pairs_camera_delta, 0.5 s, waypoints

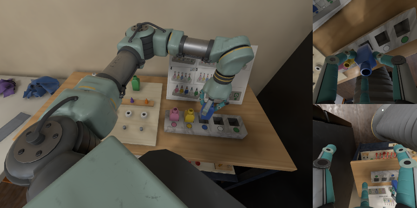R 395 192 204, 0 66 75, -76 -49 43, 142, tips 0 -82 147, 71 41 147, -71 41 147. L 216 16 533, 0 66 75, 99 8 -6, 44, tips 0 29 146, 27 -16 146, -26 -15 146. Base. Head 41 49. Camera 1403, 0 -66 -75

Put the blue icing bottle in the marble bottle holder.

R: position x=-1 y=+0 z=+0 rotation rx=-0.1 ry=+0.0 rz=+0.0 | L: position x=+3 y=+13 z=+13 rotation rx=+0.0 ry=+0.3 rz=-0.2 grip=-15 thumb thumb_x=+0 thumb_y=-10 thumb_z=-4 index index_x=-16 index_y=+6 index_z=-6 middle middle_x=+15 middle_y=+7 middle_z=-5 | base forward=+0 left=+0 turn_left=+0.0 | head pan=-0.1 tilt=+0.0
